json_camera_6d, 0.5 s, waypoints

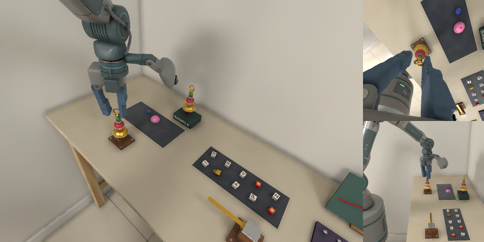R -184 -27 568, -11 73 67, 99 6 10, 27. Camera 503, 10 -74 -66
{"arm": {"position": [-0.184, -0.027, 0.568], "rotation": [-0.032, -0.679, 0.733, 0.994, 0.056, 0.095], "gripper": 0.027}}

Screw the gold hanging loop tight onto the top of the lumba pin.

{"arm": {"position": [-0.186, -0.032, 0.572], "rotation": [-0.541, -0.608, 0.581, 0.834, -0.297, 0.465], "gripper": 0.027}}
